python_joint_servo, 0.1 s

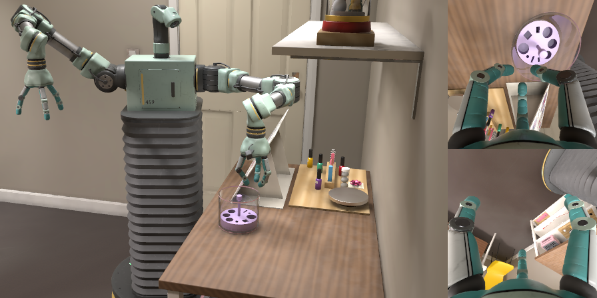R joints -8 129 12 118 -80 89 94, 354 -383 329, 0 0 -100, 0 100 0, 142, tips 0 -82 147, 71 41 147, -71 41 147. L joints 91 49 -93 82 -123 106 -78, 559 350 154, 1 0 -100, 22 -97 0, 33, tips 0 25 146, 21 -13 146, -21 -12 146. Torso joints 370. Base. Camera 1986 242 730, -95 1 -31, 0 100 1
right.servo_j([-0.132, 2.255, 0.206, 2.054, -1.394, 1.545, 1.632])
right.gripper.move(0.142)
right.move_thumb(0.000, -0.082, 0.147)
right.move_index(0.071, 0.041, 0.147)
right.move_middle(-0.071, 0.041, 0.147)
left.servo_j([1.595, 0.861, -1.619, 1.427, -2.147, 1.851, -1.366])
left.gripper.move(0.033)
left.move_thumb(0.000, 0.025, 0.146)
left.move_index(0.021, -0.013, 0.146)
left.move_middle(-0.021, -0.012, 0.146)
torso.move(0.370)
base.move(0.000, 0.000, 0.000)

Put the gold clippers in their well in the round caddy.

right.servo_j([-0.135, 2.255, 0.206, 2.053, -1.394, 1.544, 1.632])
left.servo_j([1.589, 0.952, -1.605, 1.384, -2.163, 1.868, -1.211])
left.move_thumb(0.000, 0.024, 0.146)
left.move_index(0.022, -0.013, 0.146)
left.move_middle(-0.021, -0.013, 0.146)
